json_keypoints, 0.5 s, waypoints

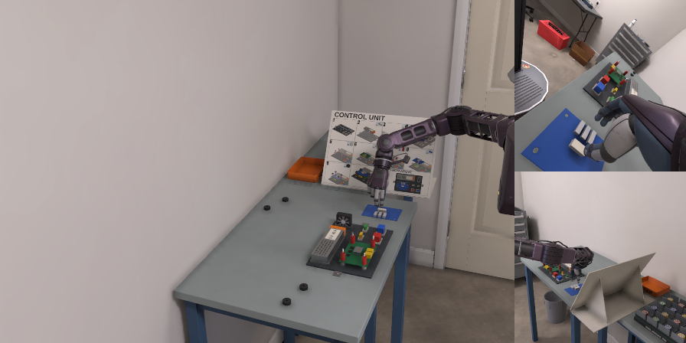R 500 -208 56, 0 -4 -100, 1 100 -4, 38, tips 13 14 105, 20 65 106, 5 65 106, -8 34 55, -18 33 50. Base. Camera 114 1571 992, 40 -82 -41, -91 -41 -5
{"arm": {"points": [500.1, -203.1, 175.8, 499.9, -237.6, 57.2, 500.6, -179.4, 54.6], "thumb": [12.6, 14.1, 104.9], "index": [20.2, 65.0, 105.7], "middle": [5.2, 64.9, 105.8], "ring": [-8.5, 34.2, 55.0], "little": [-18.1, 33.1, 49.5]}, "base": [0.0, 0.0, 0.000]}

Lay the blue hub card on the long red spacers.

{"arm": {"points": [500.3, -203.1, 172.3, 500.0, -249.2, 54.2, 500.9, -167.7, 50.6], "thumb": [12.6, 2.5, 104.6], "index": [20.1, 76.7, 105.4], "middle": [5.2, 76.7, 105.6], "ring": [-8.5, 34.2, 54.7], "little": [-18.2, 32.6, 49.1]}, "base": [0.1, 0.0, 0.000]}
